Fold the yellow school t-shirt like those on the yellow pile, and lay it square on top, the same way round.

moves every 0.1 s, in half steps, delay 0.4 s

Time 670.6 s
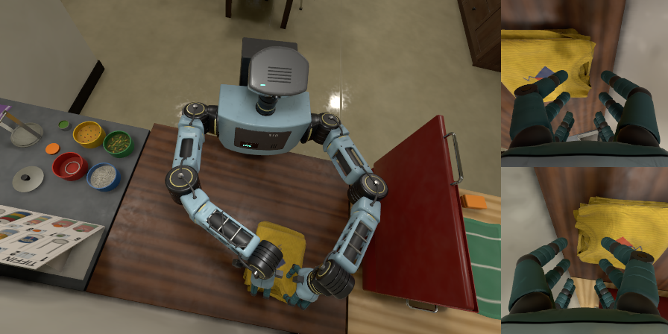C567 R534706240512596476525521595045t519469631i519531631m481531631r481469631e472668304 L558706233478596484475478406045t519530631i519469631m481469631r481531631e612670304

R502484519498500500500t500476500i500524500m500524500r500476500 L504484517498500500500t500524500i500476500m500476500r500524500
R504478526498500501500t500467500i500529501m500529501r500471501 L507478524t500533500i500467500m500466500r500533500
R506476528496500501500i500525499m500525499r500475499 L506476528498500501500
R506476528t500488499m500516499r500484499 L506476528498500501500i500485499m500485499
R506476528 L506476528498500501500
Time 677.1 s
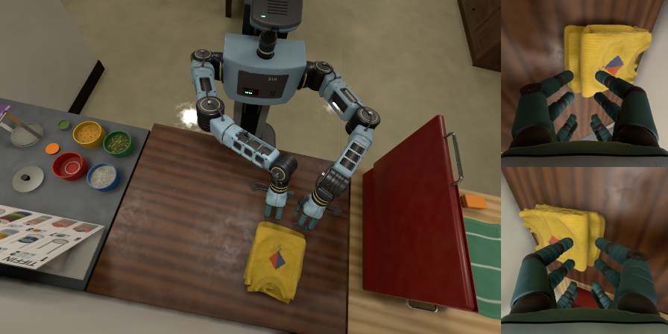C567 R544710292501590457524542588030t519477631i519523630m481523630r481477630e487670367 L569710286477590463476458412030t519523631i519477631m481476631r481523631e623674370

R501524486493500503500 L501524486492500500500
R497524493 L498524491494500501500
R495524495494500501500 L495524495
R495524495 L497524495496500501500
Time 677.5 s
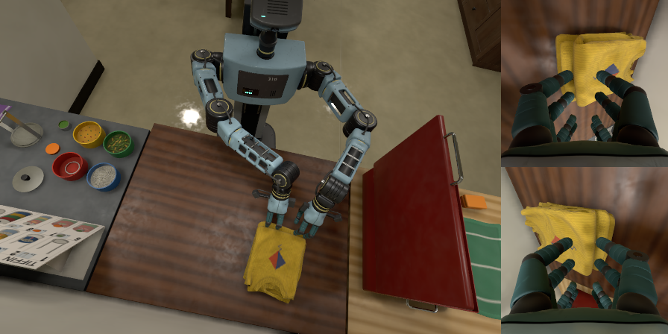C567 R546715287498589454523546586031t519476631i519524631m481524631r481477631e493673368 L571715280478589459477455414031t519524631i519476631m481476631r481525631e621676369

R495524495496500501500 L497522495496500501500
R495524497496500501500 L497522495496500501500
R497524497496500501500 L497524495496500501500
R495522497496500501500 L497524495496500501500
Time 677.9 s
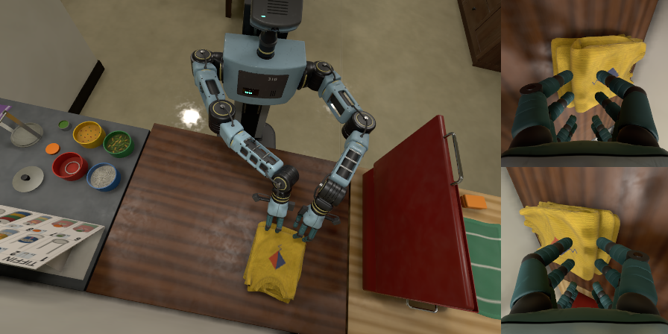C567 R546719285497587451523549584032t519476631i519524631m481524631r481476631e496675369 L571719278477587457477452415031t519524631i519476631m481476631r481525631e621678369

R495524497496500501500 L495524495496500501500
R495524497496500501500 L497524495496500501500
R497524497496500501500 L497522497496500501500
L497516497
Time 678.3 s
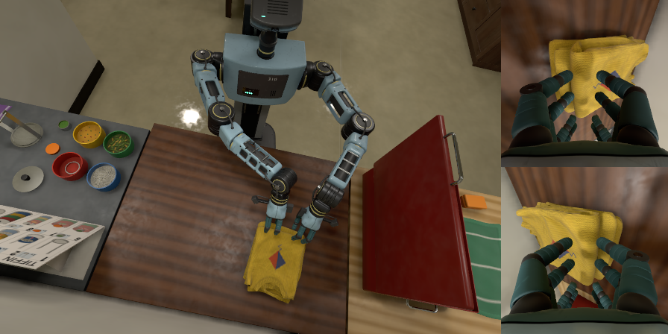C567 R545723283497586449522551583032t519476631i519524631m481524631r481476631e495677368 L571723277477586455477450417031t519524631i519476631m481476631r481525631e621680369

R496508499498500500500
L498502501498500500500
R497500503
hold
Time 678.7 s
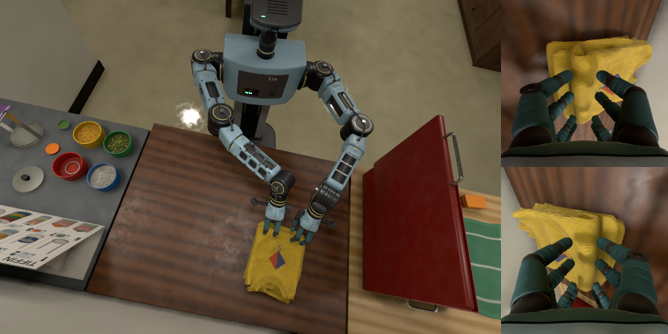C567 R545727282496585447522553582032t519476631i519524631m481524631r481476631e495679368 L571727275476585453478448418031t519524631i519476631m481476631r481525631e621682369

hold
R497500503 L500500502
R497506503 L499504504
R497510505 L499510504
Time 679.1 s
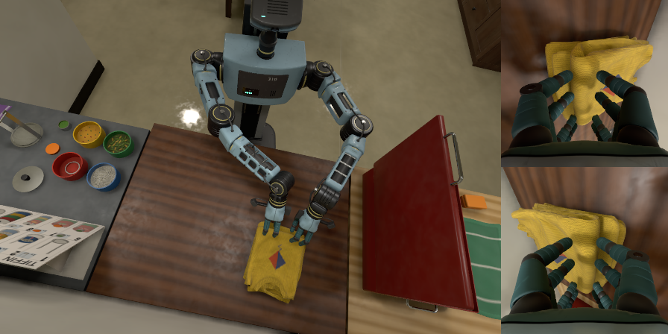C567 R545727282496584447522553582032t519476631i519524631m481524631r481476631e495680368 L570728275476584452478447418031t519524631i519476631m481476631r481525631e621683369

R497512505 L499512504
R497514505 L499514504
R497514505 L497514503
R497514505e500502502 L497514503
R497512503 L498512501
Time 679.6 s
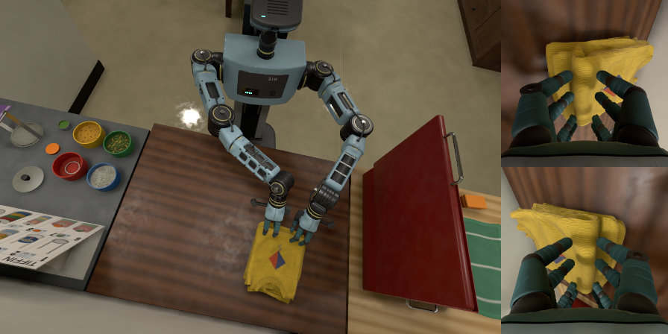C567 R545728282496584447522553582032t519476631i519524631m481524631r481476631e495681368 L570728275476584452478447418031t519524631i519476631m481476631r481525631e621683369

R495508503 L498508501
R498508501 L498508500
R496506501 L498506500
R496508501 L498506500
